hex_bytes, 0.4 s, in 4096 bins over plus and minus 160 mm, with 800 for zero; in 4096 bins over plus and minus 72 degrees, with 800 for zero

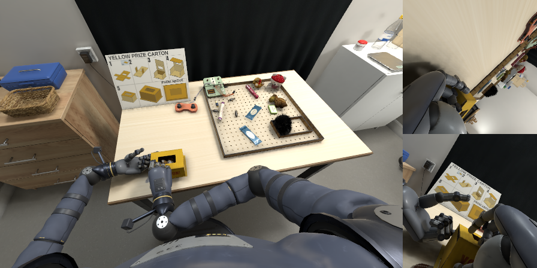R -179 573 233, -26 75 61, -13 -66 74, 34, tips 15 13 125, 15 80 125, 7 43 74, -10 41 65, -22 39 59. L -215 555 306, 85 -46 27, -37 -87 -33, 52, tips 15 -1 124, 16 -93 125, 7 -43 74, -10 -40 66, -22 -39 60. Head -7 54. Camera 1390, 0 81 58, 100 0 0

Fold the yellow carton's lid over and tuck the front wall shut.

7F17D684B7BD8047F9A817F68057F280080080080080080080080080080080080080080080080080080073D8008008007F2803800800800800800800800800800800800800
